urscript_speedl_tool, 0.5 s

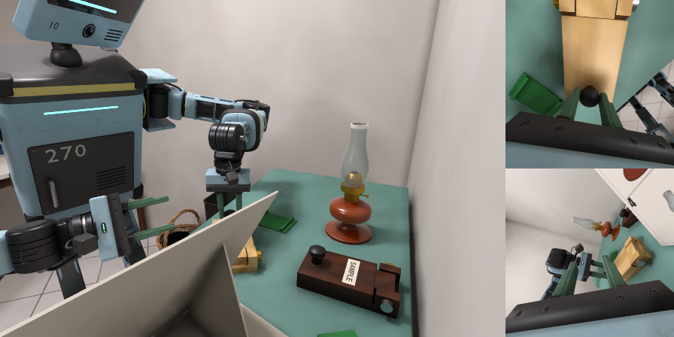R -176 265 497, 88 -2 47, 24 87 -42, 44. L -66 366 682, 0 100 0, -100 0 4, 35. Base. Camera 1283, 0 33 94, 100 1 0

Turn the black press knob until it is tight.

speedl(in_tool([0.000, 0.000, 0.000, 0.00, 0.00, 0.00]), a=5) # right
rq_move(152) # right
speedl(in_tool([0.000, 0.000, 0.000, 0.00, 0.00, -0.40]), a=5) # left
rq_move(155) # left
set_base([0.000, 0.000, 0.000])
